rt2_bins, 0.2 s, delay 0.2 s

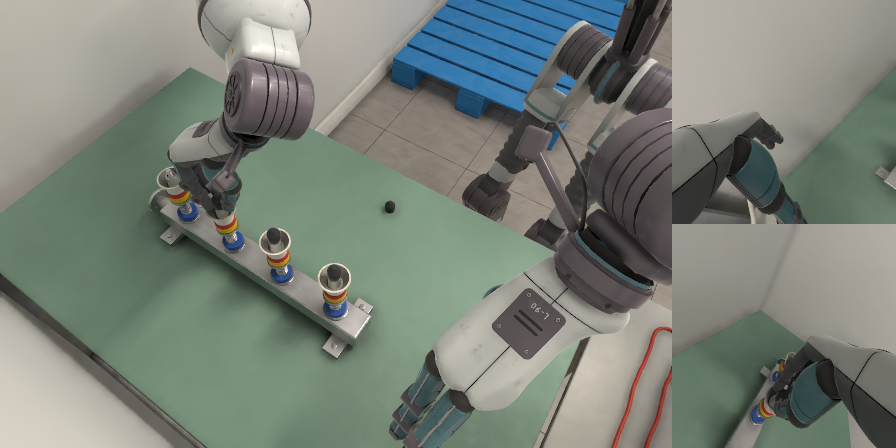R 755 -201 187, 1 2 -100, 36 -93 -1, 8, tips 21 40 153, 34 69 155, 9 67 154. L 729 242 323, 0 0 -100, -100 0 0, 119, tips 21 13 152, 30 -130 154, 6 -130 154. Base. Camera 900 271 794, -35 -43 -83, -77 64 -2

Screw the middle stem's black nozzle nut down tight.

0 128 128 127 128 129 127 232 128 127 129 128 128 128 128 129 128 128 128 128 128 128 128 0 128 128 128 128 128 128 128 128 128 128 128 128
